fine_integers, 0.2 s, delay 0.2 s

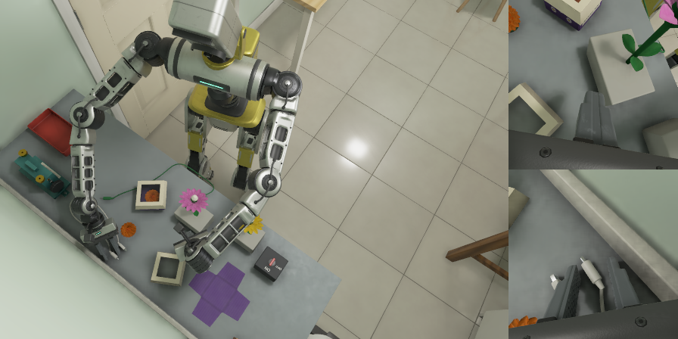R 638 -195 18, 49 47 -73, 69 -72 0, 33. L 514 56 128, -42 -39 -82, -68 73 0, 0. Base. Camera 746 268 1338, -40 -6 -91, -30 95 7
63831,-19488,1783,-25002,-10114,-9824,3266,51409,5610,12788,9403,-23771,2935,0,0,0,0

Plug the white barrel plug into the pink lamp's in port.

63829,-19500,1800,-25007,-10121,-9826,0,51390,5597,12808,9404,-23768,2935,0,5,-6,2
